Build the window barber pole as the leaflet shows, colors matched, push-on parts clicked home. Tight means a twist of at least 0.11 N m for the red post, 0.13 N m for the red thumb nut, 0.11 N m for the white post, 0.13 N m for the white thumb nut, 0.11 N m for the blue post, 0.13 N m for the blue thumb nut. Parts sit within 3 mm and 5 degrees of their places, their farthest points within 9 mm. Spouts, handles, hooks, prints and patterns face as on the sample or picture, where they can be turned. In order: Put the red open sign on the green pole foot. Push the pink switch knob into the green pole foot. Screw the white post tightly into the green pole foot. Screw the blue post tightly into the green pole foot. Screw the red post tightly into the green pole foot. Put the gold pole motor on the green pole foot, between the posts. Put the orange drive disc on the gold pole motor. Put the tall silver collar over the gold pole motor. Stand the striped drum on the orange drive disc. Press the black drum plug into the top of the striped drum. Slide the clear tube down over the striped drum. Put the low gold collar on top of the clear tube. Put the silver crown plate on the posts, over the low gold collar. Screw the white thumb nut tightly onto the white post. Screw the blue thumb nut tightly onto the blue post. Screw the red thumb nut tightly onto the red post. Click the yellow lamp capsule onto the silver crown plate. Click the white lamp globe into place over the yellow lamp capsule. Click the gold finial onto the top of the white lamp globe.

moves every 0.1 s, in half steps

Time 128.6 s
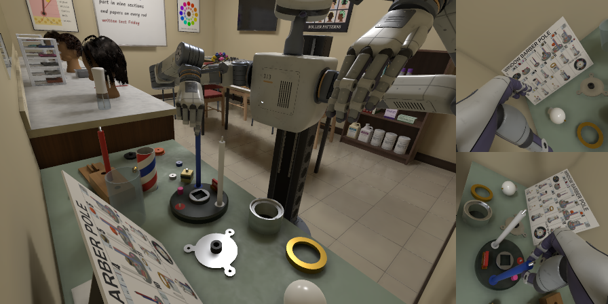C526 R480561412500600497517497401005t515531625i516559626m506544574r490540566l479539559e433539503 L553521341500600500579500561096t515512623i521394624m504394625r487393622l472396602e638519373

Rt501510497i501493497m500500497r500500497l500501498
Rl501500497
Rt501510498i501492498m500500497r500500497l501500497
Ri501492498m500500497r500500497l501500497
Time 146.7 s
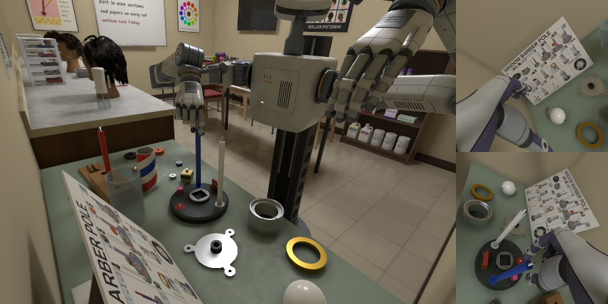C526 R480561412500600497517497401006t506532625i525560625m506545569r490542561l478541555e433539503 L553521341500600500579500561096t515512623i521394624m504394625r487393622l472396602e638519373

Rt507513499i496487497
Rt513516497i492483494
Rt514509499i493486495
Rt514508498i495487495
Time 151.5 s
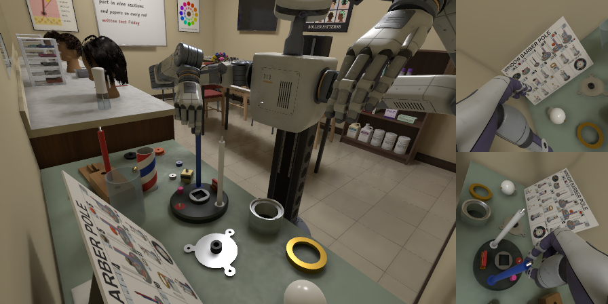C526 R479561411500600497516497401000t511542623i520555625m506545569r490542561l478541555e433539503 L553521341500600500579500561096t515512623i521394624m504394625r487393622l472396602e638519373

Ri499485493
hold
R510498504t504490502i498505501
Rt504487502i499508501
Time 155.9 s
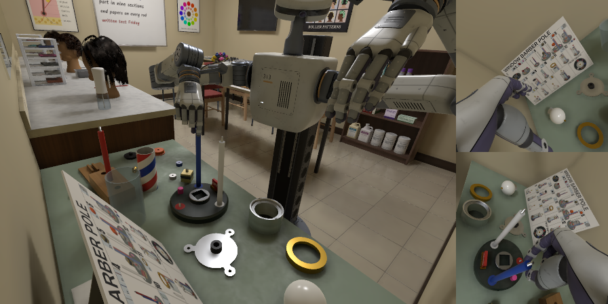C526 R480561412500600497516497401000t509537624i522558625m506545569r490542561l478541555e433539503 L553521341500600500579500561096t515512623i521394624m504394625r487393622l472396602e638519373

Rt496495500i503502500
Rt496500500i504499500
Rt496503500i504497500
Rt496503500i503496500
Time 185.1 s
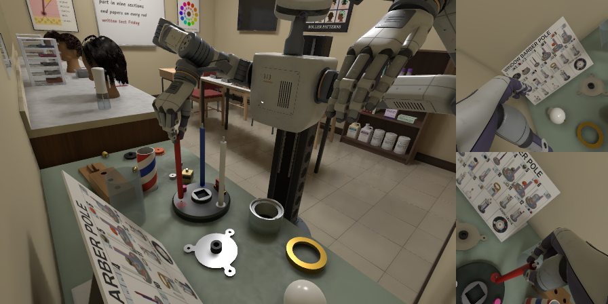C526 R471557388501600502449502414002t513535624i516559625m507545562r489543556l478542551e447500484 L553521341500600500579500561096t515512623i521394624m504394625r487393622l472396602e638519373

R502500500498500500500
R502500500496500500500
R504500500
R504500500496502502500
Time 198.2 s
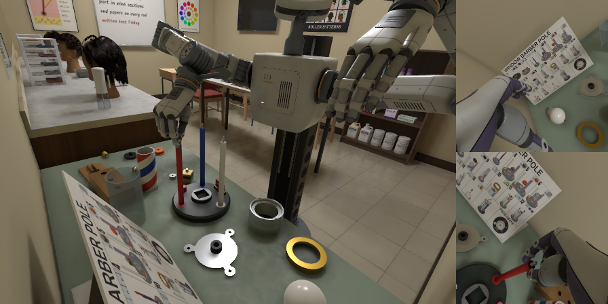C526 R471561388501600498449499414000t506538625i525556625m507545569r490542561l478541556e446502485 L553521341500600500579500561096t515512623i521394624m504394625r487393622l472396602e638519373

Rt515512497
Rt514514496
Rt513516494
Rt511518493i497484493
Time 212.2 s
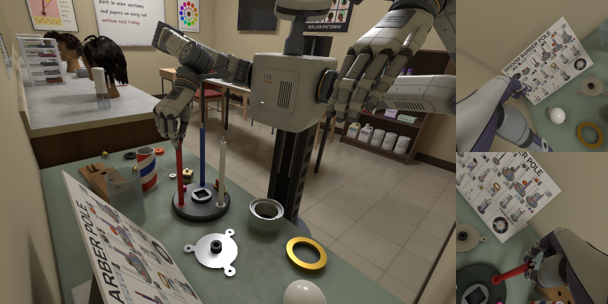C526 R471561388501600498449499414001t511535625i522558626m507545569r490542561l478541556e446502485 L553521341500600500579500561096t515512623i521394624m504394625r487393622l472396602e638519373

Rt511519492i497483492
hold
Ri499481492
Rt507521492i502481493
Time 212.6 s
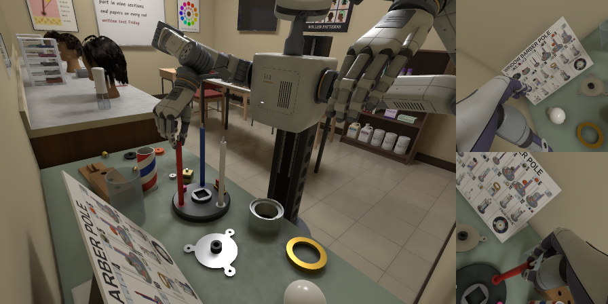C526 R471561388501600498449499414003t516534625i516559625m507545569r490542561l478541556e446502485 L553521341500600500579500561096t515512623i521394624m504394625r487393622l472396602e638519373

Rt501499499i499502500
Rt501496500i500505500
Rt499496500
Rt495498500i504502500
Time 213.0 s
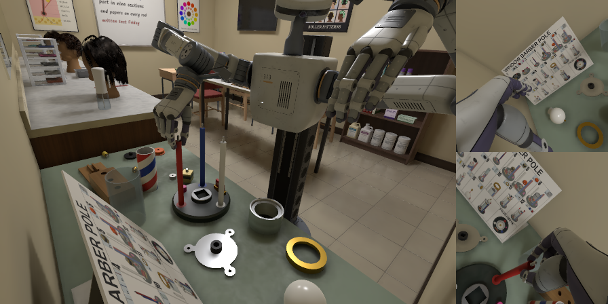C526 R471561388501600498449499414008t518531625i516563625m507545569r490542561l478541556e446502485 L553521341500600500579500561096t515512623i521394624m504394625r487393622l472396602e638519373

Rt490502500i509499500
Rt488505500i511496500
Rt492506500i508494500
Rt500509499i501491498
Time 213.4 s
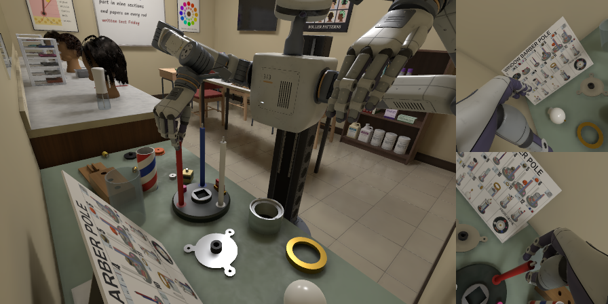C526 R471561388501600498449499414005t506533625i526561626m507545569r490542561l478541556e446502485 L553521341500600500579500561096t515512623i521394624m504394625r487393622l472396602e638519373

Rt508514497i495486495
Rt512517496i493483494
Rt515512497i495487495
hold
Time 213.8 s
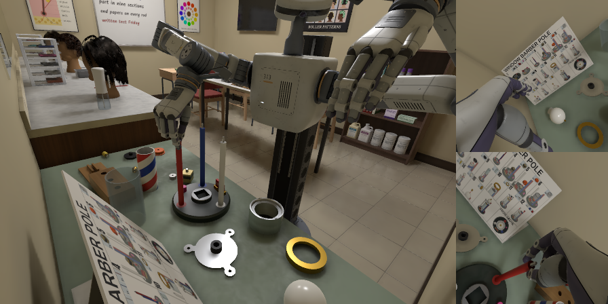C526 R471561388501600498449499414000t507538625i524556625m507545569r490542561l478541556e446502485 L553521341500600500579500561096t515512623i521394624m504394625r487393622l472396602e638519373

Rt514513496i496487494
Rt513515495i495485494
Rt513517494i496484493
Rt511519493i498483493
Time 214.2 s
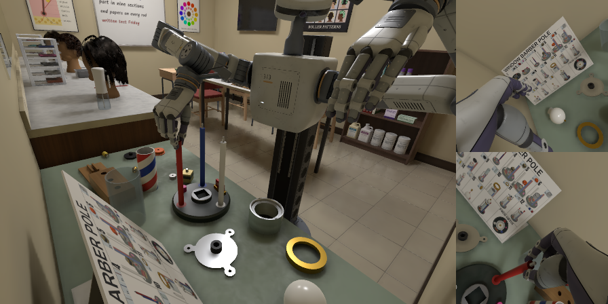C526 R471561388501600498449499414002t513535625i520558626m507545569r490542561l478541556e446502485 L553521341500600500579500561096t515512623i521394624m504394625r487393622l472396602e638519373

Rt509520492
hold
Ri499481492
Rt503500499i496501499
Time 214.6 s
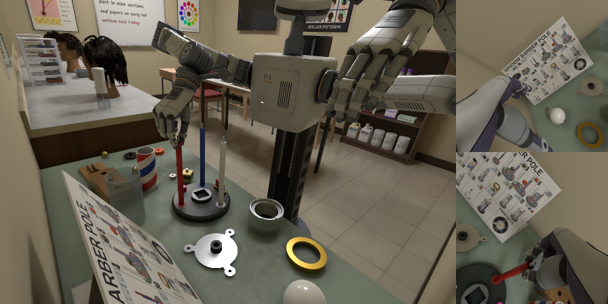C526 R471561388501600498449499414003t515534625i518559626m507545569r490542561l478541556e446502485 L553521341500600500579500561096t515512623i521394624m504394625r487393622l472396602e638519373

Rt503497499i497504499
Rt501497499i499505500
Rt497498500i502503500
Rt492500500i508500500
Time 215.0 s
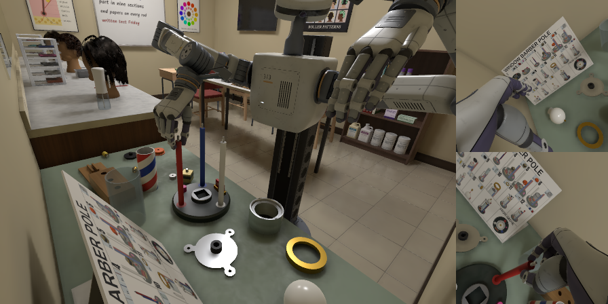C526 R471561388501600498449499414008t517531624i515563625m507545569r490542561l478541556e446502485 L553521341500600500579500561096t515512623i521394624m504394625r487393622l472396602e638519373

Rt488503500i511497500
Rt489506500i510495500
Rt497508499i504493499
Rt506513498i497488497
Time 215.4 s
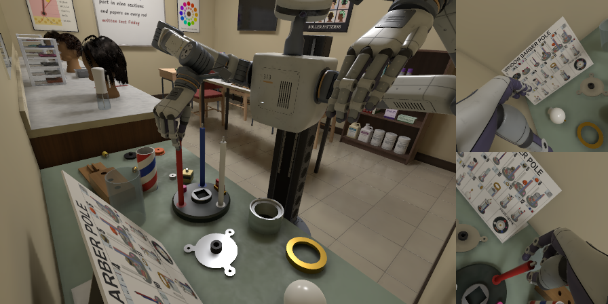C526 R471561388501600498449499414001t504536624i528558625m507545569r490542561l478541556e446502485 L553521341500600500579500561096t515512623i521394624m504394625r487393622l472396602e638519373

Rt512516497i493483495
Rt515512498i494487496
hold
Rt514513496i496487494
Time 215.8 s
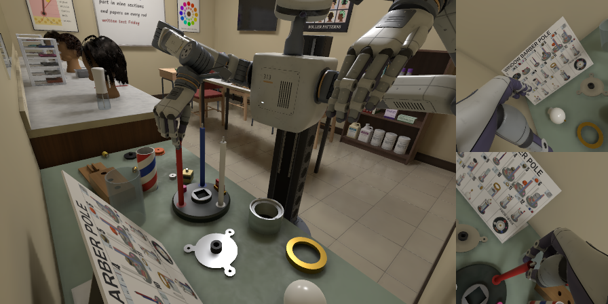C526 R471561388501600498449499414000t509537625i524557626m507545569r490542561l478541556e446502485 L553521341500600500579500561096t515512623i521394624m504394625r487393622l472396602e638519373

Rt513515495i496486493
Rt512516494i496484493
Rt511518493i497483493
R500502500
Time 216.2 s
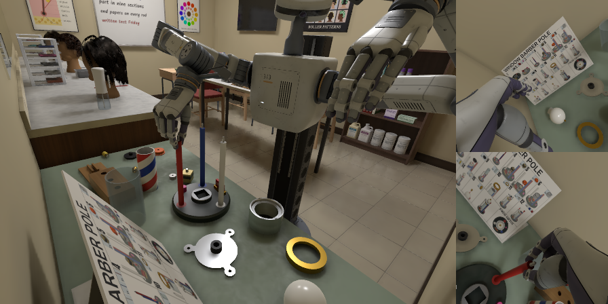C526 R471561388501600498449499414002t513535625i518559626m507545569r490542561l478541556e446502485 L553521341500600500579500561096t515512623i521394624m504394625r487393622l472396602e638519373

Rt509520492
Rt507521492
Rt502501499i499500499
Rt501498499i499503499
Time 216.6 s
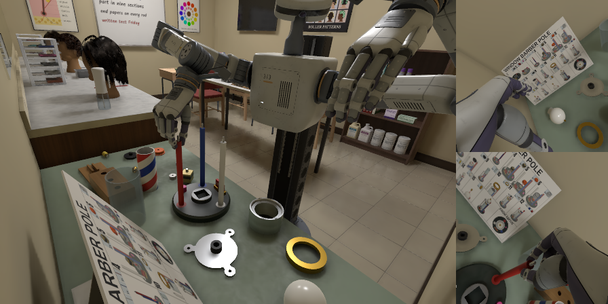C526 R471561388501600498449499414003t517534625i516560626m507545569r490542561l478541556e446502485 L553521341500600500579500561096t515512623i521394624m504394625r487393622l472396602e638519373

Rt501497499i499504499
Rt499498500i500503500
Rt494499500i505501500
R500500500t489502500i510498500
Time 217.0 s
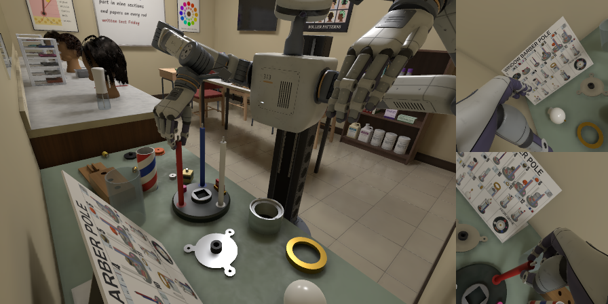C526 R471561388501600498449499414008t516531625i517563625m507545569r490542561l478541556e446502485 L553521341500600500579500561096t515512623i521394624m504394625r487393622l472396602e638519373

Rt488505500i511496500
Rt493507500i507494500
Rt502510499i499490498
Rt510515497i494485495
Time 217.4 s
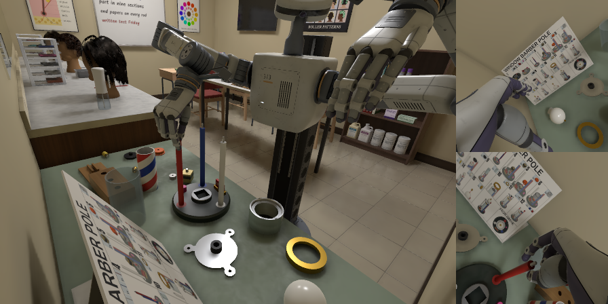C526 R471561388501600498449499414000t505537625i527557625m507545569r490542561l478541556e446502485 L553521341500600500579500561096t515512623i521394624m504394625r487393622l472396602e638519373

Rt512517496i493483494
Rt514512498i495487496
Rt515512497
Rt514514495i496487494
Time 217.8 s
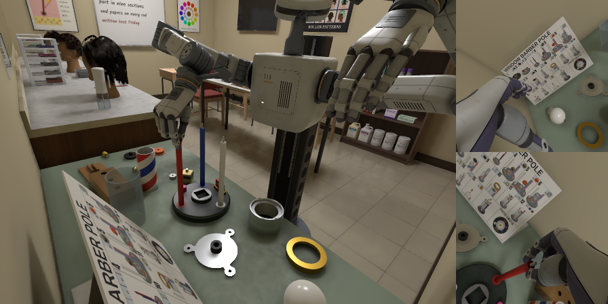C526 R471561388501600498449499414000t509537625i524557626m507545569r490542561l478541556e446502485 L553521341500600500579500561096t515512623i521394624m504394625r487393622l472396602e638519373

Ri496485493
Rt512517493
Rt510519493i498483493
Rt510520492
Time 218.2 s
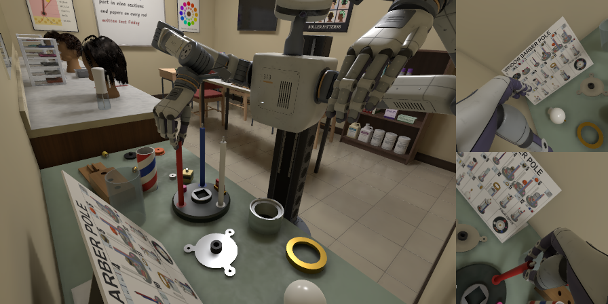C526 R471561388501600498449499414002t513534625i520558626m507545569r490542561l478541556e446502485 L553521341500600500579500561096t515512623i521394624m504394625r487393622l472396602e638519373

Ri500482492
Rt507521492i501482493
Rt502500499i498502499
Rt502497500i497505500
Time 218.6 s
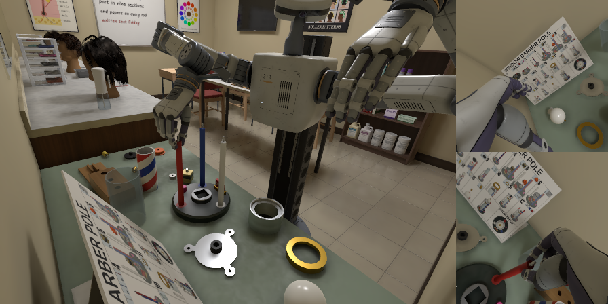C526 R471561388501600498449499414003t516534625i517559626m507545569r490542561l478541556e446502485 L553521341500600500579500561096t515512623i521394624m504394625r487393622l472396602e638519373

Rt501496500
Rt497498500i503502500
Rt491501500i508499500
Rt488504500i511496500
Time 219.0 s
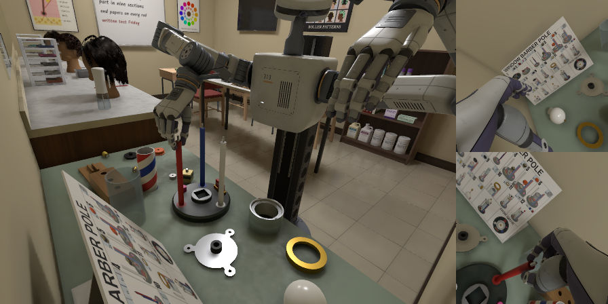C526 R471561388501600498449499414008t513531625i519563625m507545569r490542561l478541556e446502485 L553521341500600500579500561096t515512623i521394624m504394625r487393622l472396602e638519373

Rt491506500i509495500
Rt499509499i503492499
Rt507514497i496487496
Rt512517496i493483494
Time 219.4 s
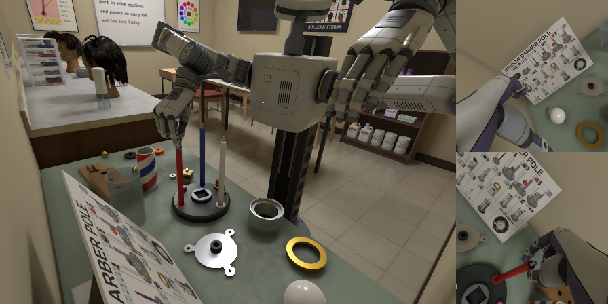C526 R471561388501600498449499414000t506538625i526556625m507545569r490542561l478541556e446502485 L553521341500600500579500561096t515512623i521394624m504394625r487393622l472396602e638519373

Rt514512497i494487495
hold
Rt514513496
Rt513515495
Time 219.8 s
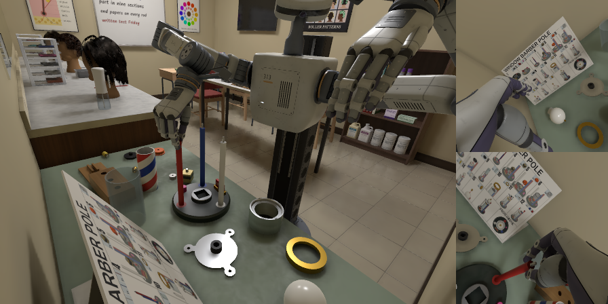C526 R471561388501600498449499414000t509536625i523557626m507545569r490542561l478541556e446502485 L553521341500600500579500561096t515512623i521394624m504394625r487393622l472396602e638519373

Rt513517494i497485493
Rt512518493i496484492
Ri496483492
Rt510520492
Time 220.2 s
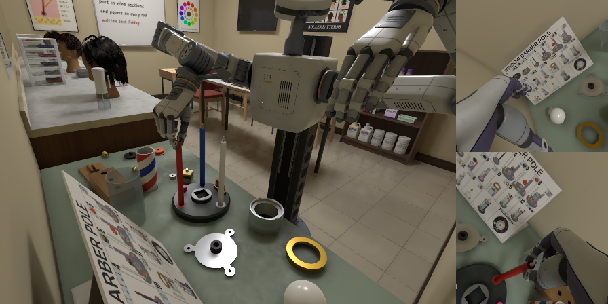C526 R471561388501600498449499414003t514534625i517559625m507545569r490542561l478541556e446502485 L553521341500600500579500561096t515512623i521394624m504394625r487393622l472396602e638519373

Ri502482493
Rt501501499i500501500
Rt501498499i500503500
Rt500496499i499504500
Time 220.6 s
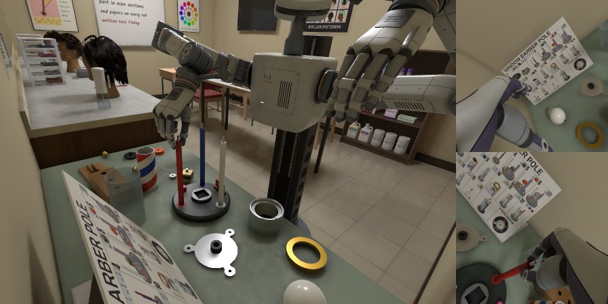C526 R471561388501600498449499414005t518533625i516561625m507545569r490542561l478541556e446502485 L553521341500600500579500561096t515512623i521394624m504394625r487393622l472396602e638519373

Rt497498500i501503500
Rt492499500i506501500
Rt488503500i510498500
Rt489505500i511495500
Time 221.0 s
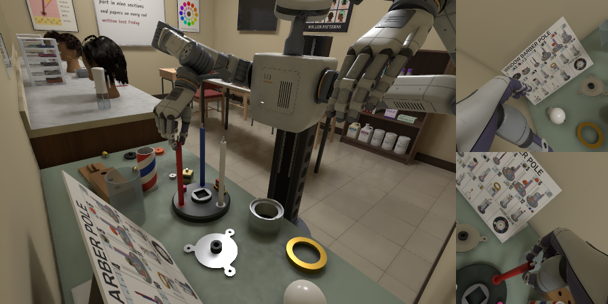C526 R471561388501600498449499414008t510531625i521563625m507545569r490542561l478541556e446502485 L553521341500600500579500561096t515512623i521394624m504394625r487393622l472396602e638519373

Rt495507499i505493499
Rt504512499i498489498
Rt511516497i494484495
Rt512516496i494483494
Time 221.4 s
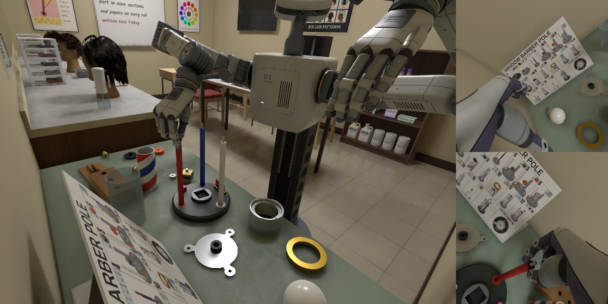C526 R471561388501600498449499414000t506538624i525556625m507545569r490542561l478541556e446502485 L553521341500600500579500561096t515512623i521394624m504394625r487393622l472396602e638519373

Rt514512497i495487495
hold
Rt514513496i495486494
Rt514516494i497485493
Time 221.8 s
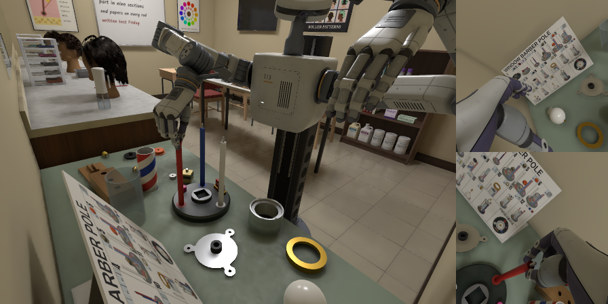C526 R471561388501600498449499414000t508536625i523557626m507545569r490542561l478541556e446502485 L553521341500600500579500561096t515512623i521394624m504394625r487393622l472396602e638519373

Rt513517493i497484492
Rt511519492
Ri499482492
Rt508521492
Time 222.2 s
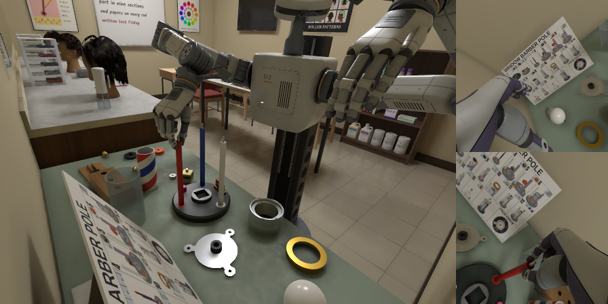C526 R471561388501600498449499414003t515534625i517559625m507545569r490542561l478541556e446502485 L553521341500600500579500561096t515512623i521394624m504394625r487393622l472396602e638519373

Ri502481493
Rt502499500i498502500
Rt502496500i498505500
Rt500496500i500504500
